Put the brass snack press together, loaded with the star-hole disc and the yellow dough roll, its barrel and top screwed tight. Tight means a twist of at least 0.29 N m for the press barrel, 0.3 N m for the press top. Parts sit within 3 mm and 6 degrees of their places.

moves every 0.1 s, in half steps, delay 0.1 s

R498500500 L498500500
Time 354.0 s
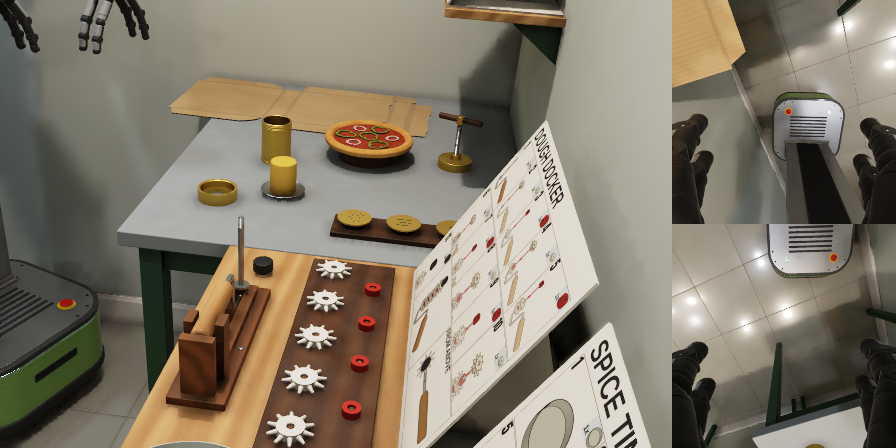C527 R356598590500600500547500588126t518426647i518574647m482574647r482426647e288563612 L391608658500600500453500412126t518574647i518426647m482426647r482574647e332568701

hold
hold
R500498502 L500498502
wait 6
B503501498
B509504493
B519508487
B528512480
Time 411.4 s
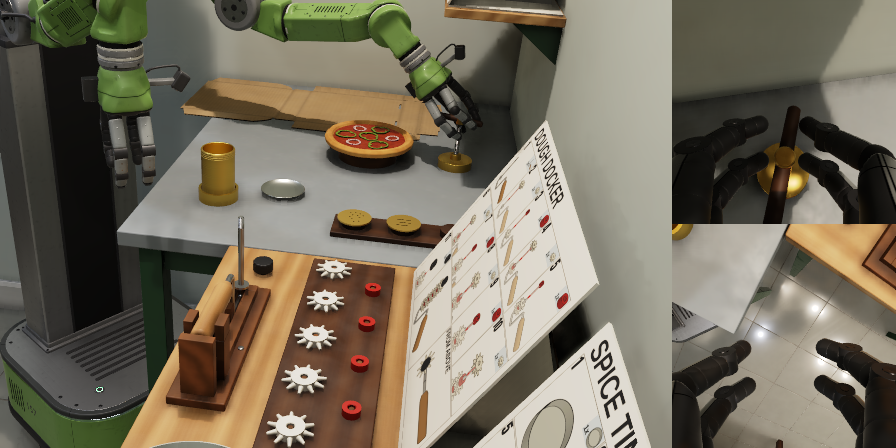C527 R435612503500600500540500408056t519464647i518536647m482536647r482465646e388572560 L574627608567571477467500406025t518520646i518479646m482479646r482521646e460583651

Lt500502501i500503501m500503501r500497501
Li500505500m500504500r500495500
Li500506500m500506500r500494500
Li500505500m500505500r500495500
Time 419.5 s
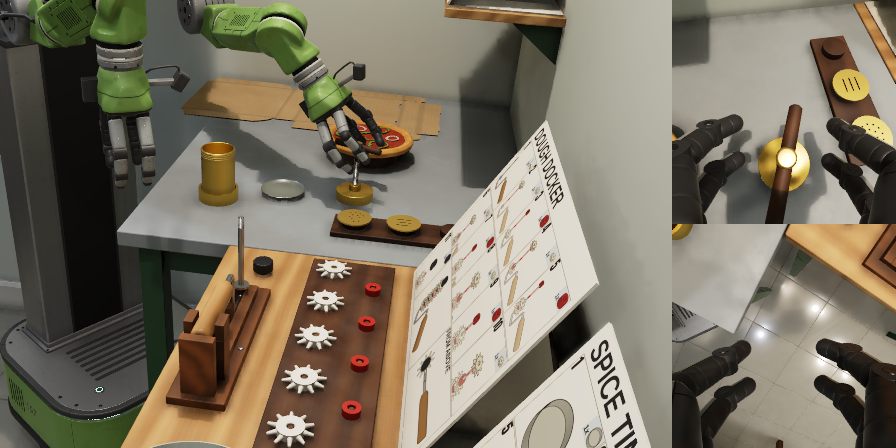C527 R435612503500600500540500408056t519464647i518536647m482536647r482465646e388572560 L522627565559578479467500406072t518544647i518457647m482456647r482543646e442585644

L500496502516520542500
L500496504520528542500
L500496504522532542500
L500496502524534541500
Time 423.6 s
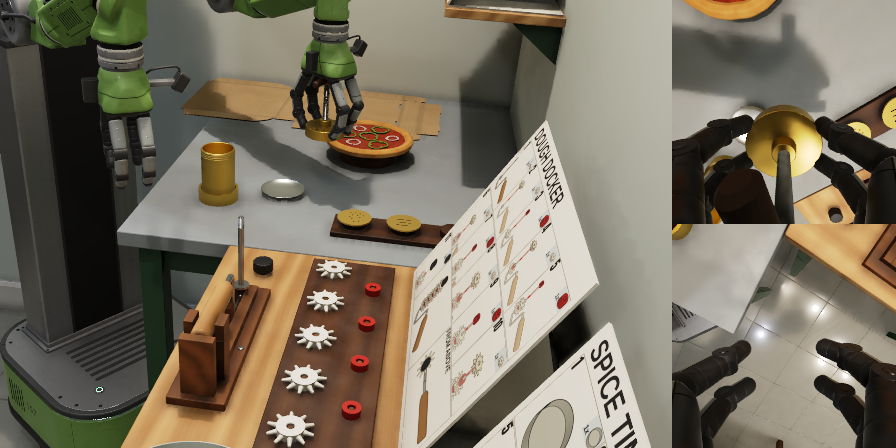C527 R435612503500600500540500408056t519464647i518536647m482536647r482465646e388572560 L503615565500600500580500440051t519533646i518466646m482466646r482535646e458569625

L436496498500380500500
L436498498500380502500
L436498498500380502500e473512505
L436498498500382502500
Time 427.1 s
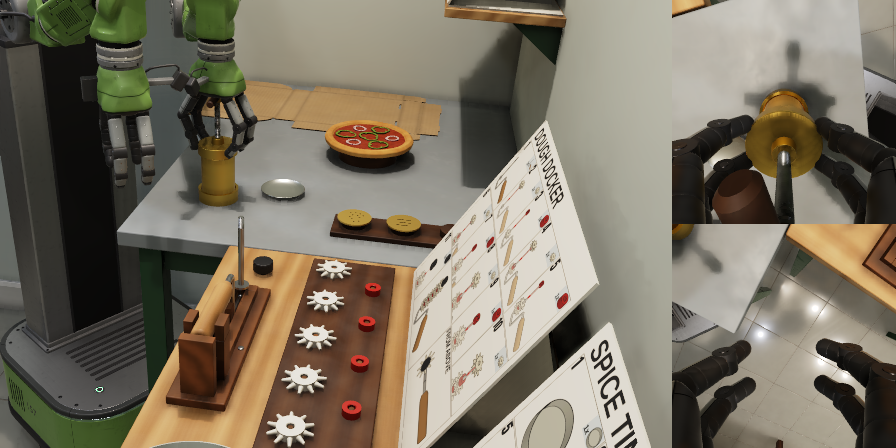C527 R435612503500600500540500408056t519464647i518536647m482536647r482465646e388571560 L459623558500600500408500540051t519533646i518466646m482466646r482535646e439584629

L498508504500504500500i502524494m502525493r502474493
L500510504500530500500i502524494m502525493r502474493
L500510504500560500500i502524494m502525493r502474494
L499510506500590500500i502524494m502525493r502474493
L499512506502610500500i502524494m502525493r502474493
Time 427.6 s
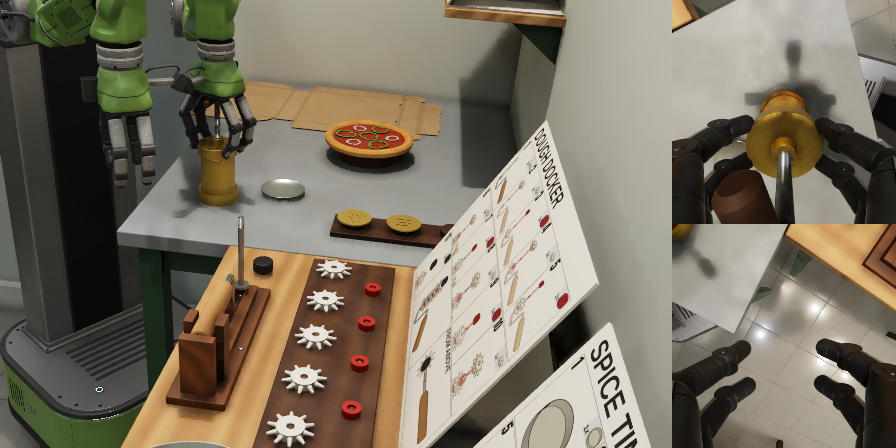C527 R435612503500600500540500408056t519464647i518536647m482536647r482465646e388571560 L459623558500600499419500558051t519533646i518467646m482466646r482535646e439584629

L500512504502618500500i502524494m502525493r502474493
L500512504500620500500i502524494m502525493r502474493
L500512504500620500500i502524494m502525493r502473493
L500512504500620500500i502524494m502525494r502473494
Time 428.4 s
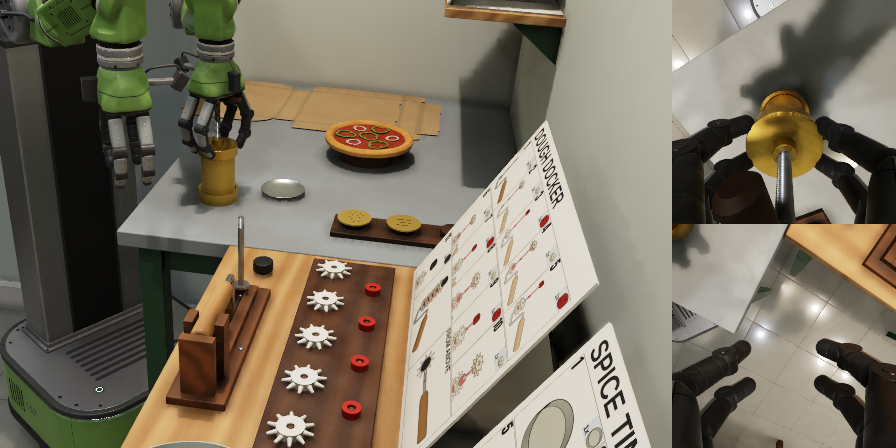C527 R435612503500600500540500408056t519464647i518536647m482536647r482465646e388571560 L459623559500600500568500573051t519534646i518467646m482466646r482535646e439580630

L500512504500620500500i502524494m502525493r502473493
L498512504500620500500i502524494m502525493r502473493
L498512504500620500500i502524494m502525493r502473493
L498512502500620500500i502524494m502525493r502473493
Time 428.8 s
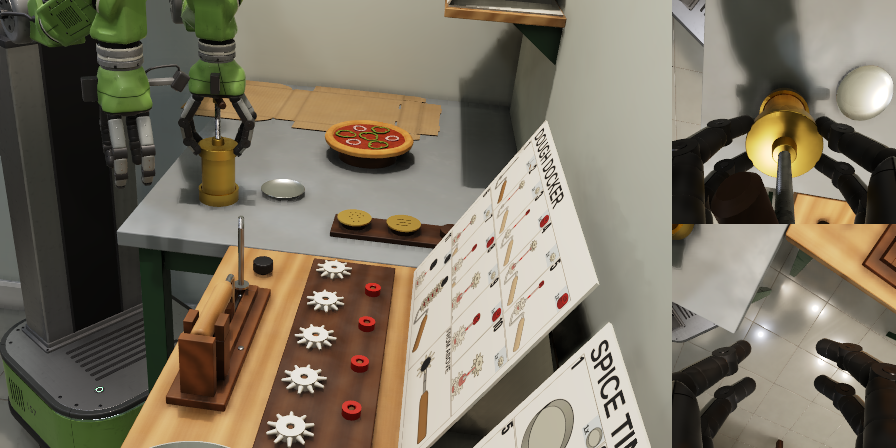C527 R435612503500600500540500408056t519464647i518536647m482536647r482465646e388571560 L459623559500600499600500494051t519533646i518466646m482466646r482535646e439578631

L498512502500620500500i502524494m502525493r502473493
L498512504500620498500i502524494m502525493r502473493
L496512504500620500500i502524494m502525493r502473493
L496512504500618500500i502524494m502525493r502473493
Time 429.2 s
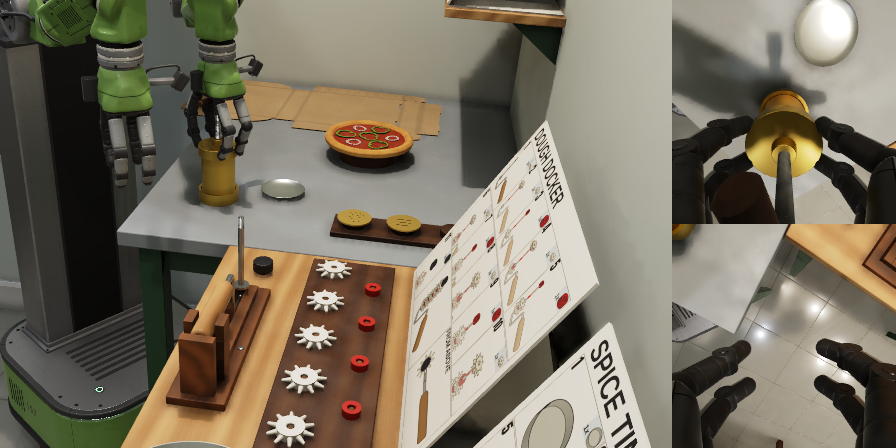C527 R435612503500600500540500408056t519464647i518536647m482536647r482465646e388571560 L459624559500600499560499420051t519533646i518466646m482466646r482535646e438575632

L496512504500620500500i502525494m502526493r502473493
L496512504500620500500i502525494m502526493r502473493
L495512506500620500500i503525494m502526493r502473493
L495512506500620500500i503525494m503526493r503473493
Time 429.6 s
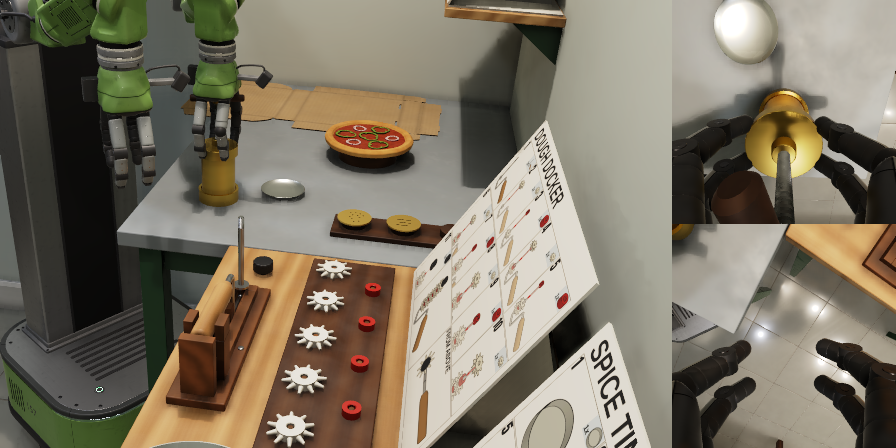C527 R435612503500600500540500408056t519464647i518536647m482536647r482465646e388571560 L459624558500600500477500403051t519533646i518466646m482466646r482535646e438572632

L495512506500620500500i503525494m503526493r503474494
L495512506500620500500t499484496i503525494m503526493r503473493
L495512506500620500500i503525494m503526493r503474494
L497510506500616500500i503525494m503526493r503474494
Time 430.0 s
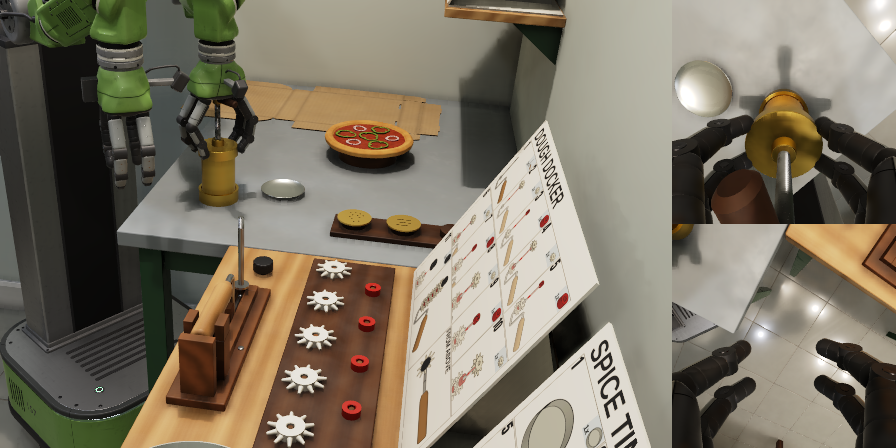C527 R435612503500600500540500408056t519464647i518536647m482536647r482465646e388571560 L459624558500600499411500455051t519533646i518466646m482466646r482535646e438569632

L497510508502602500500i503525494m503526493r503474494
L497512508500580500500i503525494m503526493r503474494
Re500502498 L497510506500546500500i503525494m503526493r503473493e500480504
Li503524494m503526493r503474494
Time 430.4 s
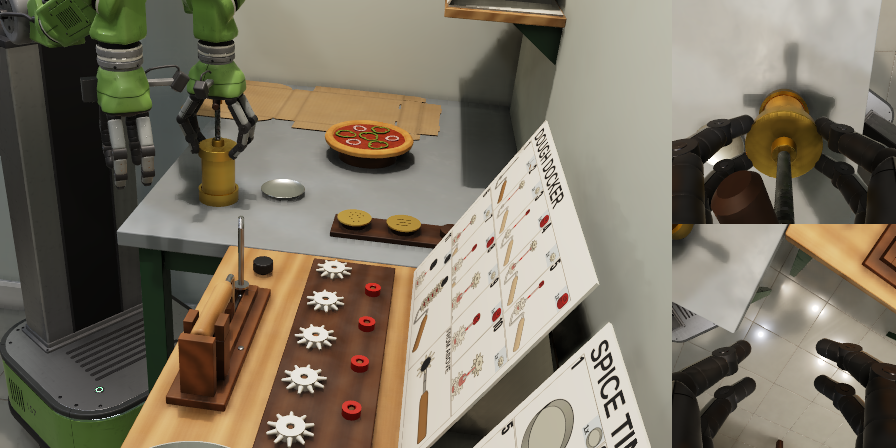C527 R435612503500600500540500408056t519464647i518536647m482536647r482465646e388571560 L459624558500600499403500526051t518533646i518466646m482466646r482535646e438566633

L497510508500504500500i503525494m503526493r503474494
Li503525494m503526493r503474494
Li503525494m503526493r503474494
L497512508t499488497i502519496m502520495r502480496
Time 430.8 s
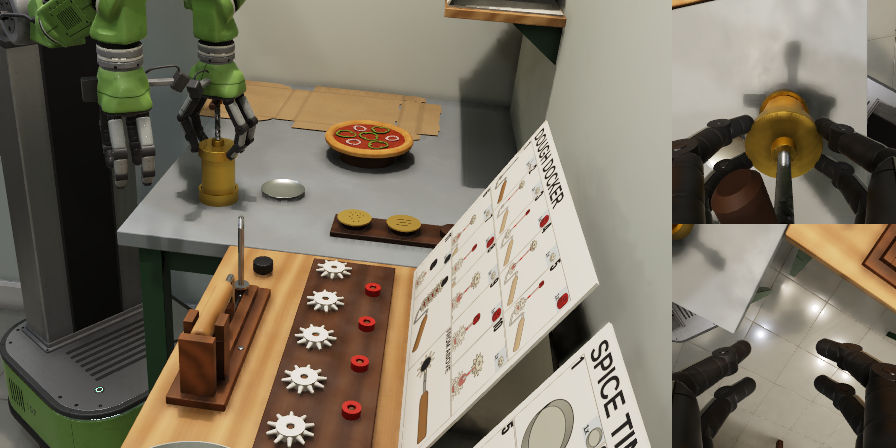C527 R435612503500600500540500408056t519464647i518536647m482536647r482465646e388572560 L459624558500600499406500533051t518533646i518466646m482466646r482535646e438563633

L499508506t500496499i501506499m501507499r501493499
L499502506t500501500i500499500m500499500r500501500
L499494506t500501500i500499500m500499500r500501500
L499480506t500501500i500499500m500499500r500501500
L500448504t500502500i500499500m500499500r500502500
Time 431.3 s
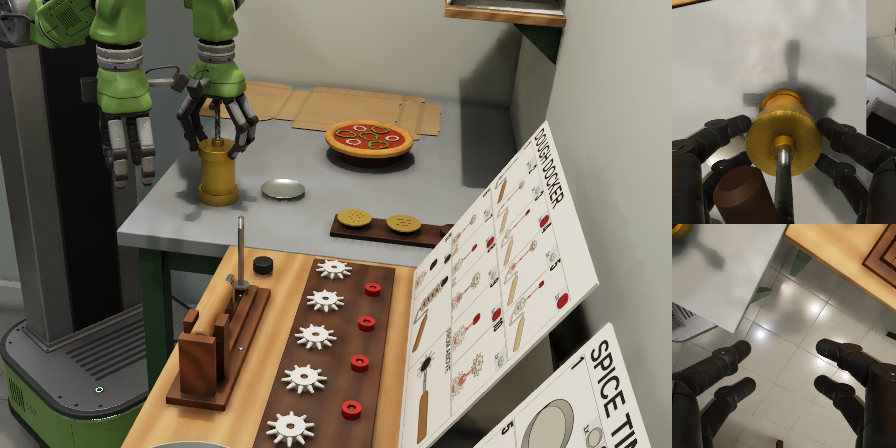C527 R435612503500600500540500408056t519464647i518536647m482536647r482465646e388572560 L459623558500600500406500533056t518536646i518464646m482463646r482537646e438563633

L500416504500498500500t500505500i500495500m500495500r500505500
L500400504500486500500t500507500i500494500m500494500r500506500
L500398504502470500500
L500416502502448500500i500497500e506474484
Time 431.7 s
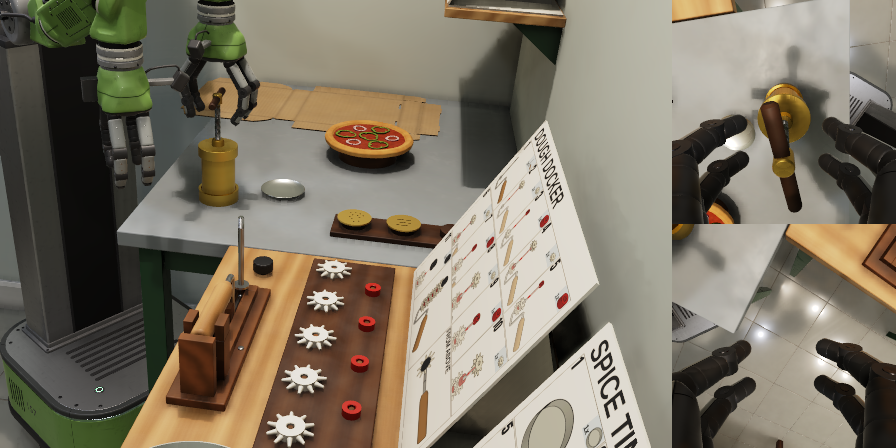C527 R435612503500600500540500408056t519464647i518536647m482536647r482465646e388572560 L459606559500600499404500527066t518541646i518459646m482459646r482541646e438557633

L500442500502428500500
L500470502502406500500
L500488502500390500500
L498498504500382500500
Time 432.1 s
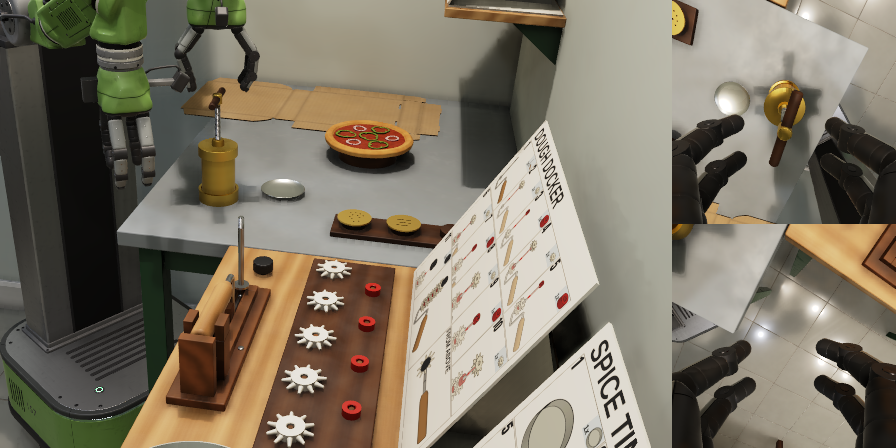C527 R435612503500600500540500408056t519464647i518536647m482536647r482465646e388572560 L459595558500600500405500468069t518543646i518457646m482458646r482543646e439554630

L498500504500382500500
L500500502500382500500e503506492
L500500502500382500500e502498496
L500498502500382500500e500496498
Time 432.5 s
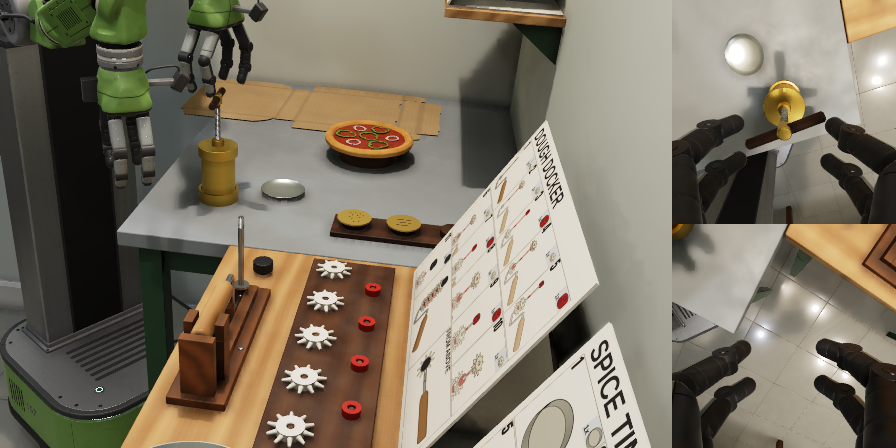C527 R435612503500600500540500408056t519464647i518536647m482536647r482465646e388572560 L459595558500600500464500407069t518543646i518457646m482458646r482543646e439557629

L500500504500382500500e500498498
L500500504500380500500e500500498
L500500504500380500500e500502496
L500498502500380500500e500502496
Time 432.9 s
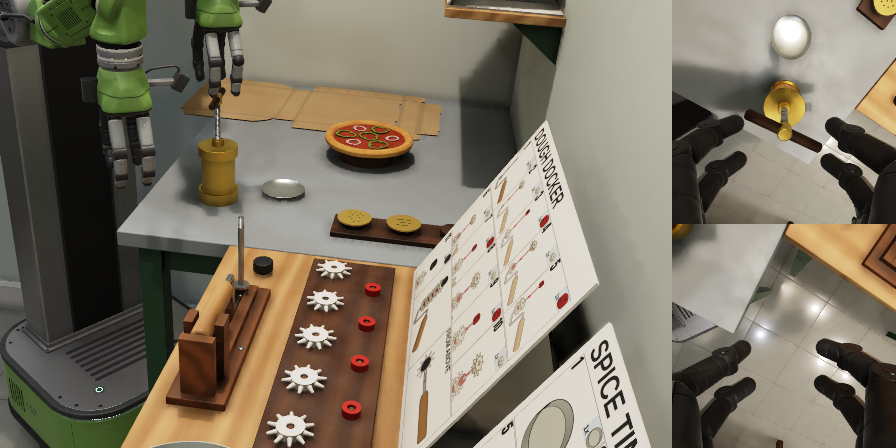C527 R435612503500600500540500408056t519464647i518536647m482536647r482465646e388572560 L459595559500600500549500413069t518543646i518457646m482458646r482543646e439557629

L500498502500382500500e500500496
L498500502500382500500e500498498
L498498502500382500500e500498498
L500498504500382500500e500500498
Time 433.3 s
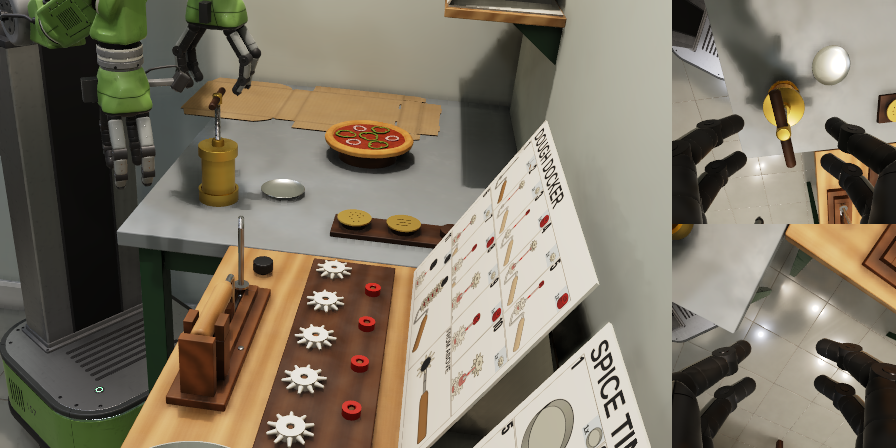C527 R435612503500600500540500408056t519464647i518536647m482536647r482465646e388572560 L459595558500600500598500482069t518543646i518457646m482458646r482543646e439557629

L500500504500380500500e502500498
L500500502500380500500e500500498
L500498502500380500500e500500496
L500498502500382500500e500502498
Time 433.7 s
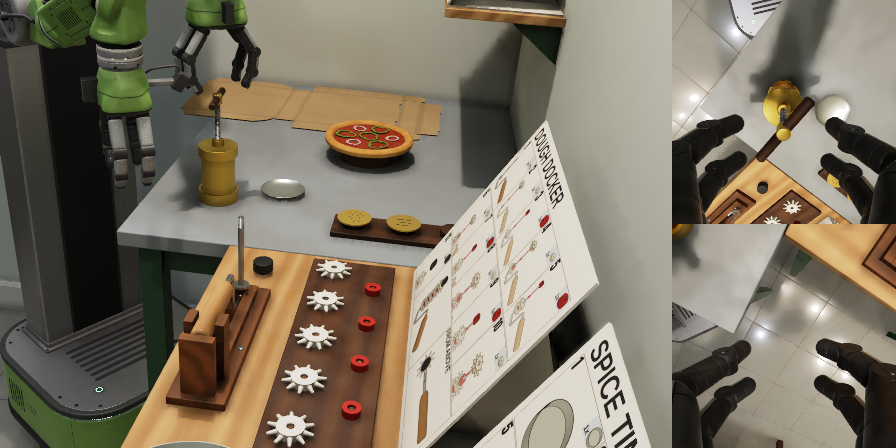C527 R435612503500600500540500408056t519464647i518536647m482536647r482465646e388572560 L459595558500600500577500564069t518543646i518457646m482458646r482543646e439557629

L500498502498382500500e500500498
L500500504498380500500e500498500
L498500504500380500500e500500498
L500500504500382500500e502502496
